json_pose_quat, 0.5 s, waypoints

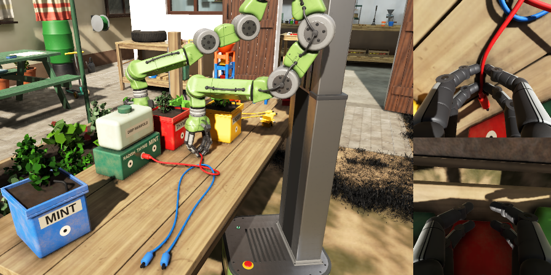R 561 -116 41, -9 5 -99, -43 -90 -1, 26, tips 18 -21 147, 18 21 146, -18 22 147, -18 -21 146. L 349 64 16, 1 0 -100, 93 37 1, 3, tips 19 9 147, 18 -10 147, -18 -11 147, -18 9 147. Base. Camera 398 1189 542, -7 -92 -38, -100 7 -1
{"right": {"position": [0.561, -0.116, 0.041], "rotation": [0.015, -0.974, 0.219, 0.049], "gripper": 0.026, "thumb": [0.018, -0.021, 0.147], "index": [0.018, 0.021, 0.146], "middle": [-0.018, 0.022, 0.147], "ring": [-0.018, -0.021, 0.146]}, "left": {"position": [0.349, 0.064, 0.016], "rotation": [0.002, 0.562, 0.827, 0.002], "gripper": 0.003, "thumb": [0.019, 0.009, 0.147], "index": [0.018, -0.010, 0.147], "middle": [-0.018, -0.011, 0.147], "ring": [-0.018, 0.009, 0.147]}, "base": [0.000, 0.000, 0.000]}

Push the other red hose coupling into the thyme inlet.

{"right": {"ring": [-0.018, -0.022, 0.147]}, "left": {"position": [0.349, 0.064, 0.014], "rotation": [0.001, 0.562, 0.827, 0.002], "gripper": 0.029, "thumb": [0.019, 0.022, 0.147], "index": [0.018, -0.021, 0.146], "middle": [-0.018, -0.026, 0.147], "ring": [-0.018, 0.026, 0.146]}}
